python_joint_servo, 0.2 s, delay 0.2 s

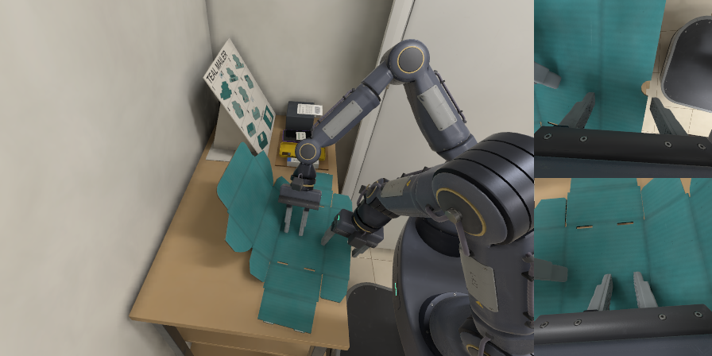R joints 1 45 17 99 6 38 -88, 467 3 18, -4 58 -81, 100 8 1, 30. L joints -31 35 15 127 -62 40 11, 336 12 12, 28 2 -96, -96 -7 -28, 80. Torso joints 421. Base. Camera 387 474 680, 23 -68 -70, -95 -33 0
right.servo_j([0.025, 0.778, 0.301, 1.724, 0.101, 0.655, -1.536])
right.gripper.move(0.030)
left.servo_j([-0.537, 0.613, 0.255, 2.209, -1.088, 0.698, 0.183])
left.gripper.move(0.080)
torso.move(0.421)
base.move(0.000, 0.000, 0.000)

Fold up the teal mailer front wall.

right.servo_j([0.023, 0.798, 0.291, 1.726, 0.092, 0.636, -1.537])
left.servo_j([-0.522, 0.609, 0.259, 2.196, -1.075, 0.705, 0.155])
torso.move(0.419)
